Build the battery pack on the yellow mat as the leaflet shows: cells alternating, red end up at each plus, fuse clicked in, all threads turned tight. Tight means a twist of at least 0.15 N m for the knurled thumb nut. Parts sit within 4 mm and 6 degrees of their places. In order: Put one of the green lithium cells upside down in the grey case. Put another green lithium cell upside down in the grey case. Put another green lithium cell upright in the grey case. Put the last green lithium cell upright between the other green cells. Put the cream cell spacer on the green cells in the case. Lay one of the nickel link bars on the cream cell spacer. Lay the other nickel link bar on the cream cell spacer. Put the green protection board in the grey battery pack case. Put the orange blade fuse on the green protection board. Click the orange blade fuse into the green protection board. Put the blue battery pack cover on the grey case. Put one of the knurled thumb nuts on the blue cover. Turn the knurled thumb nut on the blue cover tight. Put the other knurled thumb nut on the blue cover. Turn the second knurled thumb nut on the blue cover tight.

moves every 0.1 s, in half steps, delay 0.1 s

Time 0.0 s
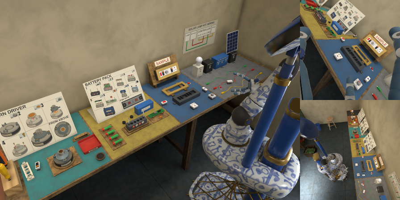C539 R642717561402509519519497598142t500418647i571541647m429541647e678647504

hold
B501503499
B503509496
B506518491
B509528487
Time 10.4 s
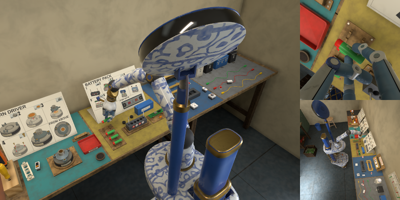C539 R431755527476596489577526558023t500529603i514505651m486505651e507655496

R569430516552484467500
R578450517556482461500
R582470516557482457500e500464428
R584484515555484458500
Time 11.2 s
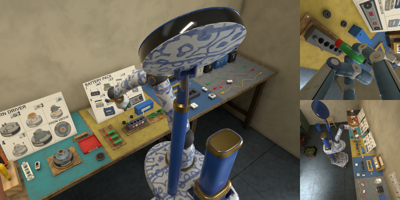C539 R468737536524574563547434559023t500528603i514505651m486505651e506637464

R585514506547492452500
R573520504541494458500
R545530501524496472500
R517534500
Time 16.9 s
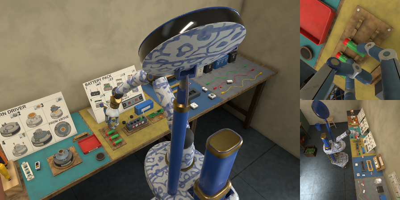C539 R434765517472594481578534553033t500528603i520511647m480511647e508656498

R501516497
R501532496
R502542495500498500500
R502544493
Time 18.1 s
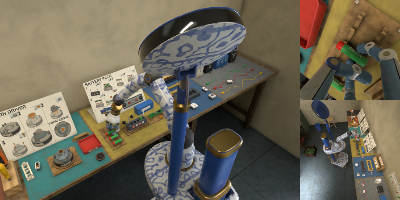C539 R435778515472594481577534554033t500528603i520511647m480511647e505662501

Ri492495501m509495501
Ri490495500m510494499
Ri489496499m512494498
Ri486497497m514495496
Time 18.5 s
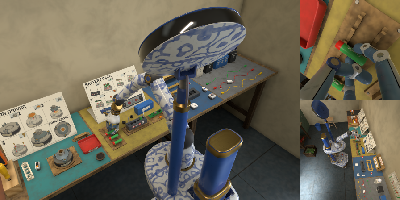C539 R435777515472594481577534554024t500529603i515506650m486506649e505662501

Ri485498495
Ri485499495m514498495
hold
hold
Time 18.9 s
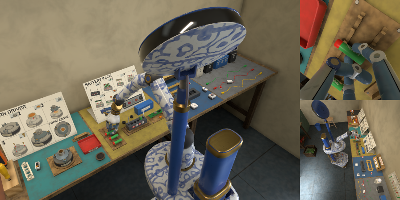C539 R435777515472594481577534554023t500528603i515505651m486504650e505662501

R499488498
R500470500
R502448499
R503428501502498499500e522462478
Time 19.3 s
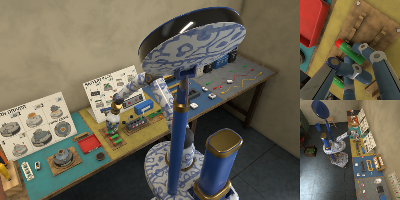C539 R435773515472594481577534554023t500529603i515506651m486505651e507658499

R507406502509498495500e522448459
R515392507518496490500
R527392512531490481500
R539400516543486470500
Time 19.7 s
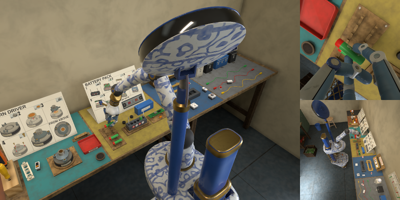C539 R438752517477597489577524559023t500528603i515506651m486505651e511645486

R547422520551486463500
R552444522554486460500
R555466523555484458500
R557480523556484455500
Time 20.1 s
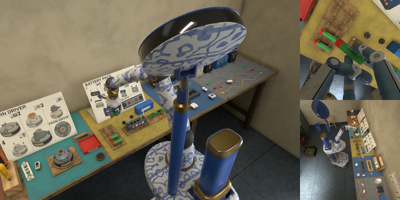C539 R449737522502597524571481568023t500529603i515506651m486505651e509637469

R558490520556486453500
R560498519553488452500e466510476
R562504521552490450500
R562510521550490449500
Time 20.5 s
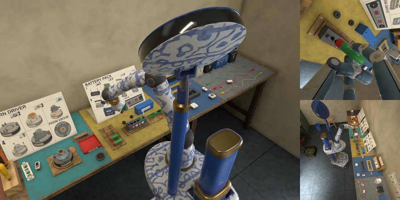C539 R463734528528575560549435558023t500529603i515506651m486504651e503638463

R557514516547492452500
R551520512540494456500
R532530508524496472500
R514536504511500488500
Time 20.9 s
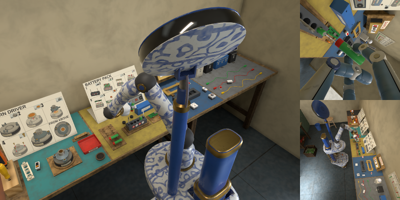C539 R474736532543542580521409536023t500528603i515506651m486504651e492646462

R504524501
R500508500502500499500
hold
hold
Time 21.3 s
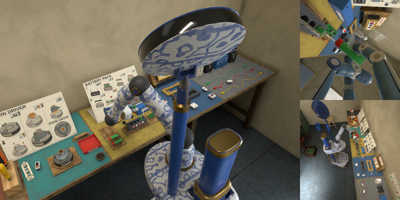C539 R475740532544538581518408533023t500529603i515506651m486504651e489648463

R501522496499500496500
R499544492495500493500
R497562492495500493500
R501568496
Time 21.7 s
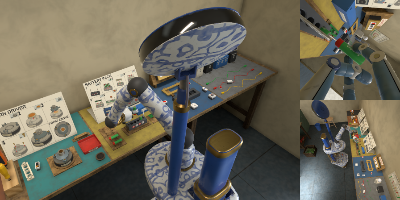C539 R475747531545538580515408535023t500528603i515506651m486504651e483653464

R501564497499500498500
R500550500
R502538499498500501500
R502526499494500502500
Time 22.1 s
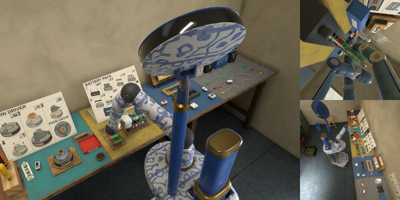C539 R475759531546538580514407535023t500529603i515506651m486504651e477662466

R500516500486500507500
R501510502475500513500e536468525
R501504504466502518500
R501502504461502522500
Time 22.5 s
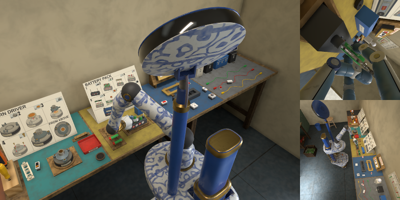C539 R475763531544551574520414547023t500528603i515506651m486504651e483657471

R499500504459502523500
R499500504459502523500
R499500504467502520500
R499500504477500514500
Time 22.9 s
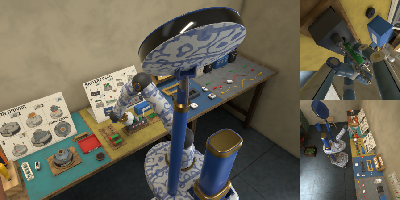C539 R475765531535576555533435569023t500529603i514507651m486504651e495649477

R499500503487500506500
hold
R500498500498500501500
hold
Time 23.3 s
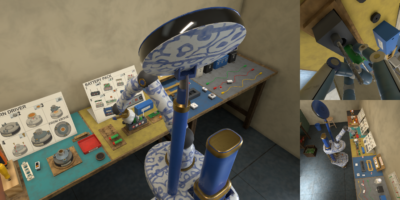C539 R475765531531582548536443573023t500529603i514507651m486504651e498648478

R502500499
Ri503502500m495504500
Ri505503499m492506500
Ri508505499m492506499
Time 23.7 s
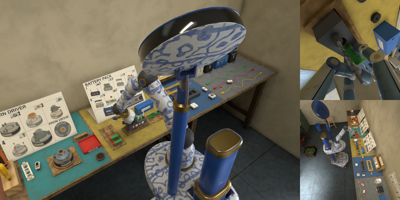C539 R475765531531582548536443574025t500528603i516508651m484505650e498648478

Ri506504499m494505499
Ri502502498m499502498
Ri499500498m501501498
Ri498500498
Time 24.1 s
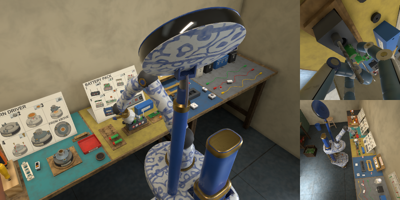C539 R475765531531582548536443574033t500529603i520511648m480510648e498648478

Rm501501499
Ri500500499m501501499
Rm500501499
Ri501500499
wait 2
R500486500
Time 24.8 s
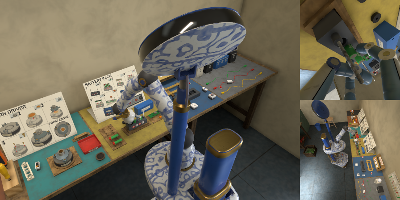C539 R475765531531582548536443574033t500529603i520511647m480511647e498648478

R500468500
R501444502
R500426500499498498500
R496410495495490493500
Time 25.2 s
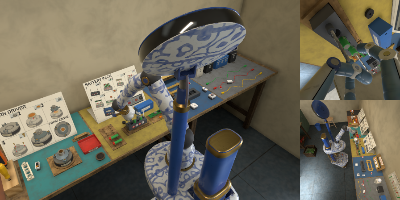C539 R475754531531582548536443574033t500528603i520511647m480511647e504642474

R490406491489478487500
R481432483479462477500
R475462477475448471500
R472486474472442469500
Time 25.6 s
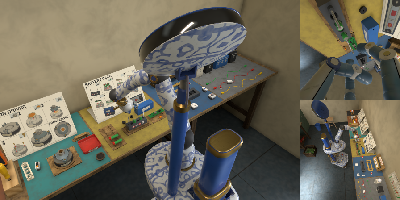C539 R471740527530584545506451587033t500529603i520511647m480511647e510637470

R474494473471442470500
R474498473471442470500e498508518
R473498471471440472500
R473500471472440474500
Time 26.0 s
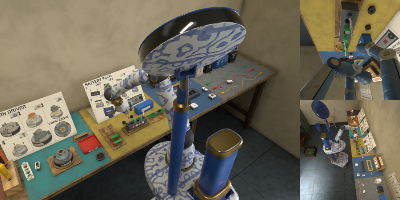C539 R466739522531586540464472589033t500528603i520511647m480511647e510638472

R474500469472438476500
R476502468472438476500
R476502468471438476500
R476504468471438478500
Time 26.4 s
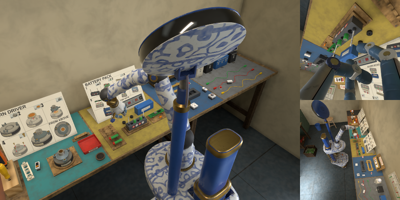C539 R461739515530589534425500566033t500529603i520511647m480511647e509640474

R477506470471438478500
R480510467472438480500
R478514467473436482500
R480518467473436482500e490518527
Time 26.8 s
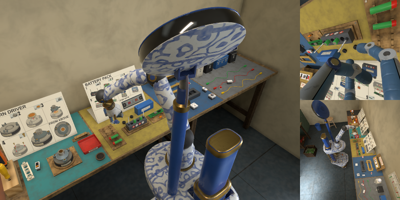C539 R455742507529592528405525516033t500529603i520511647m480511647e506643478

R480524467473436482500
R482538466473436484500
R482552466474438486500
R486568471477448489500
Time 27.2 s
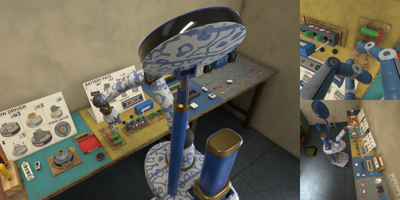C539 R451748500529593523411535471033t500528603i520511647m480511647e504647482

R488580479483462493500
R494570487490480497500
R498552494
R502526499
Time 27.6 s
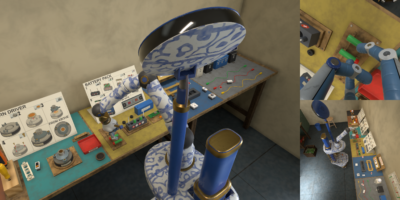C539 R449763496529594519422535447033t500529603i520511647m480511647e497655488

R502508499
hold
hold
R500514500500498500500e499510509
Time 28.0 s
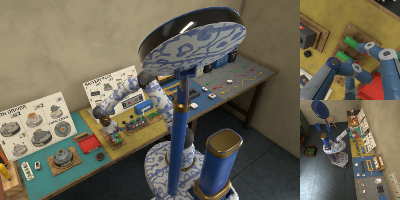C539 R449766496529594519422534448033t500528603i520511647m480511647e496657489

R502530499
R502540499500498500500
R501540497501496502500
R501534497
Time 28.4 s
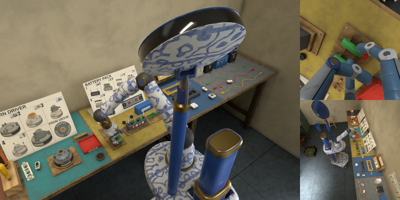C539 R449772496528594520423535446033t500529603i520511647m480511647e494660491

R502524499
R501512497
hold
R500500500
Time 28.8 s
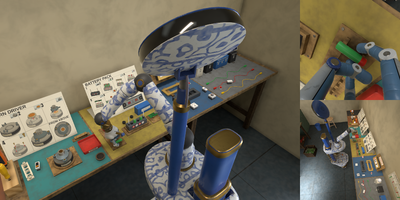C539 R450777496528594520423534446033t500529603i520511647m480511647e492662491

hold
Ri491495500m508495500
Ri491496501m508495501
Ri491496501m508495501
Ri490495499m509496500
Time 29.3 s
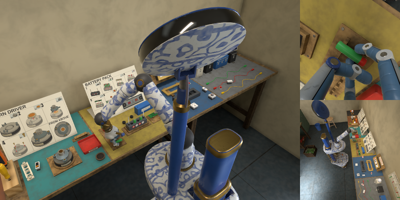C539 R450777496528594520423534446027t500529603i515508647m484509648e492662491

Ri489495498m510497499
Ri487496497m513497498
Ri486497496m514498497
Ri487498496m514499496
